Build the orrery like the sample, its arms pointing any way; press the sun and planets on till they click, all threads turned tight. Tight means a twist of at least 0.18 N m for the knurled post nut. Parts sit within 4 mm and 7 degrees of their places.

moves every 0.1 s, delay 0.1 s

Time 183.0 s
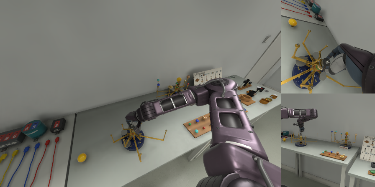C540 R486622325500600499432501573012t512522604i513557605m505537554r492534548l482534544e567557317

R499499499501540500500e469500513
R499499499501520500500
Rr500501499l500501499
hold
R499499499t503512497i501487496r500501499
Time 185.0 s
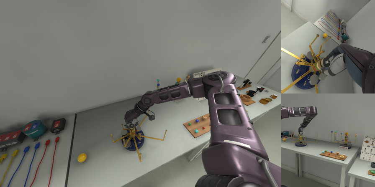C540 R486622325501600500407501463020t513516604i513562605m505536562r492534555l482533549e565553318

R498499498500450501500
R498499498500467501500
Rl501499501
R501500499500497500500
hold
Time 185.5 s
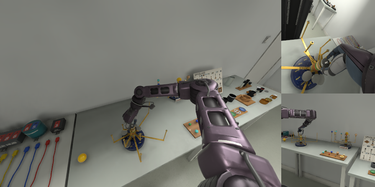C540 R486622325500600500434500425020t513516604i513563605m505536562r492534555l482533550e558558321

hold
Rt500501500
Rt500505500i500496500
hold
R499499499500501500500t500504500i500496500
R499499499500502500500t500499500i500496500
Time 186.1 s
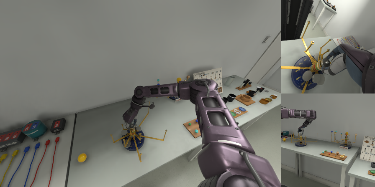C540 R486622325500600500434500425015t513520604i513559605m505536562r492534556l482533550e558558321

R499500498500506500500i500496500e504495499
R500500498501513499500i500498500
R500500499501529499500t501507499i501495499r500500499
R500500499500544500500t501515497i501489497m500500498r500500498l500500498
R500499499500545500500t502519495i502483495m500500497r500500497e522482490
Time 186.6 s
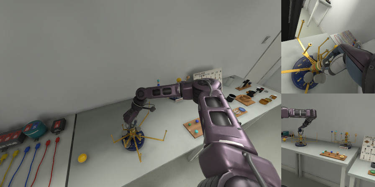C540 R487623325501600500416501446015t513520604i513557605m505536562r492534555l482533550e564556319

R500499499500540500500i502483494l501500498
R499500499500535500500t502517495i502482494m500500497r500500498l501500498
R499499499500533500500m500500497r500500498e505489496
R500499498500533500500t501512498i502487497r500500498l500500498
R500500499500534500500t502510498i502489498m500500497r500500498l500500498
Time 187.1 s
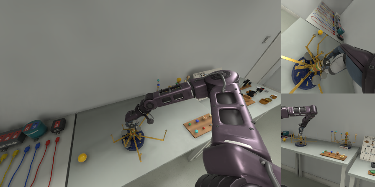C540 R487622325501600500400501507012t512522604i512557605m505537557r492533552l483533547e568548316

R499500499500536500500t502512497i502486496r500500498
R500500499500544500500t503514496i502484495m500500498r500500498l500501498
R499500500501553500500t503516495i503482494m500500498r500501498
R499499500501558500500t503516495i503481494m500501498e475521512
R499499500501552500500l500501499
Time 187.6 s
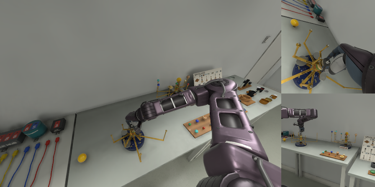C540 R486622325500600499430501571012t512522604i513557605m505537554r492534549l482534544e566559318

R500499499501532500500t503517495r500501499e473497511
R500499499
Rt503517496i503483495l500501499
R500499499500501499500t502511498i502489497r499501499
Rt501507498i501492498
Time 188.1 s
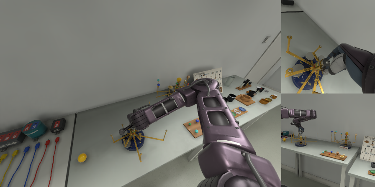C540 R486622325499600500461500592013t513522604i513557605m505538553r492535548l482535543e559558321

hold
Rt501507498i501492498
R500499499500495500500t501503500i501496500
R500499499500488500500t500500501i500501500
R500500499500474500500t500498500i500503500
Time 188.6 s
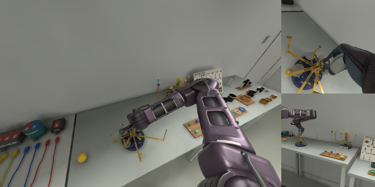C540 R487622325500600500458500591015t513520605i513557606m505538553r491535547l482535543e561557320

R499500498500458500500t499496500i500505500e527489488
R500500498500448500500
R500500498500446500500t500497500m500499503r500499503l500499503
R499499499500452501500m500500505e498470497
R498498500500462501500m500500505l501498505
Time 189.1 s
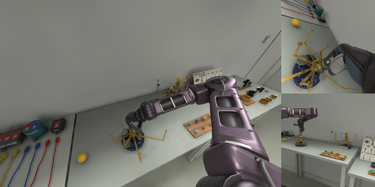C540 R487623325501600500408501538021t513516605i513562606m505537555r491535548l482535544e568549316

R498498502500471500500m500500505r500499505l500499503e486474502
R499499501500474500500m500500504l500500502e494499502
R499500500500470500500m500500504l500500501e507524501
R500500498500462500500m500500502r500500502l501500501e506541503
R500500498499455500500
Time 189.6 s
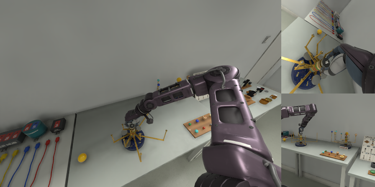C540 R486622326501600500401501487021t513516605i513563606m505537562r491533554l481533548e566550317

R499499498499449501500l500500501
R498499498500449501500r500500501l500500501
R498499498500465501500
R499499498500484500500
hold
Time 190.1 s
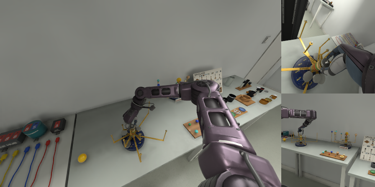C540 R486623325500600500433500426021t513516605i513563606m505537562r491533555l482533549e558560321

hold
R500500499
hold
Rt500506500i500494500l501499501
hold
Ri500493500
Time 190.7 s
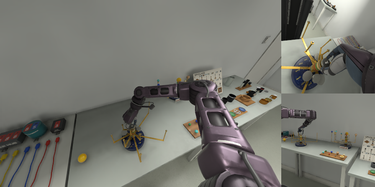C540 R486623325500600500434500425016t513519605i513559606m505537562r491533556l482533550e558560321

R500500499500501500500t499500500i500493500
R499500499500502500500t500505499i501494499
R499500499500506500500t501512497i502488496m500500498r500500498l500500498e505495499
R500500499500513500500t502519494i503482493m500500497
R500499499501529500500t501520494r500500497l501500498
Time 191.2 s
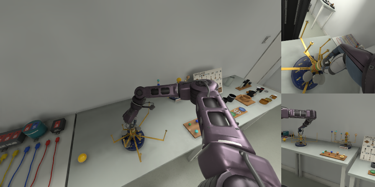C540 R486622325500600500428500431013t513521604i513556605m505537560r491533554l482532549e559558320

R500499499501544500500t502519494i502482494m500500497l501500498
R500499499501546500500r500500498e522482490
R500499499500541500500t503518495m500500497r500500498l500500498
R500500499500537500500r500500498l500500498
R500500499500535500500e509494495
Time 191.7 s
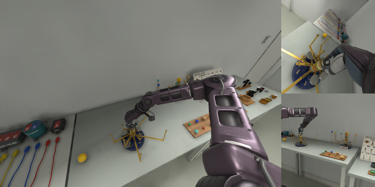C540 R487623325501600500400501493012t512522604i512556605m506537556r492533551l482533546e568550317

R500499498500535500500m500500498r500500498l500501498
R500500499500536500500
R500500499500541500500
R500500499500549500500t504517495m500501498r500501498l500501499
R500499500501556500500
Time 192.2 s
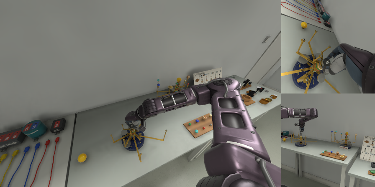C540 R486622325500600499417501555012t511522604i512557605m506537554r492533549l482534544e570557316

R499499500501557500500e468512515
R499499499501545500500e465503514
R499499499501524500500
R500499499
hold
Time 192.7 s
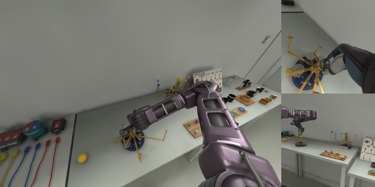C540 R486623325499600500462500592013t512522604i512556605m506538553r492534548l482534544e560561320

hold
R499499499500493499500t503513497i502487496r500501499l500501499e502492500
R499499499500484499500t501504499i501496499r500501500l500501500
R500500499500468499500t500499500i500501500r500499500l500500501e522488491
R500500498500455500500t499497500i500503500r500499500l500499501
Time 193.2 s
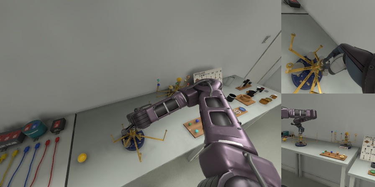C540 R486622325500600500443500582015t513520605i512558605m506538553r492534548l482535543e563557319

R500500498499447500500t499495500i500505500r500499501e524481488
R500500498499447500500t499495500i501505500m500499504r500500502l501498502
R499499499500456501500t500497500m500498506r500501504l501499503e496468498
R498498500500465501500t500499500i500501500m500498506r500500504
R498499501501472500500i500499500m500500505r500499503l500500502e485479503
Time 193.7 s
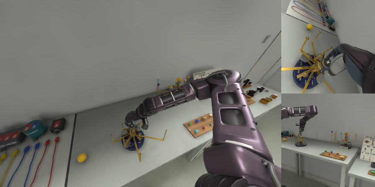C540 R487622325501600499402501518022t512516605i513564606m506536558r492534551l482533547e566544316

R498499501501475500500m500501504r500499502e497503502
R499500499500469500500r500500502l500500501e507530502
R500500498499461500500l500500501
R500499498499454501500l500500501
R499499498499448501500r500500501l500500501
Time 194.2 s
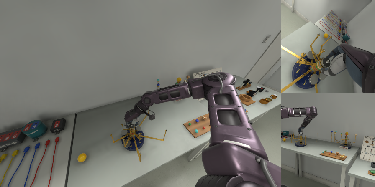C540 R486622325501600500408501462022t512515605i513563606m506537562r492533554l482533548e564553318

R498499498500451501500l500500501
R499499498500469501500l500500501
R500499498500487500500r500501501
hold
hold
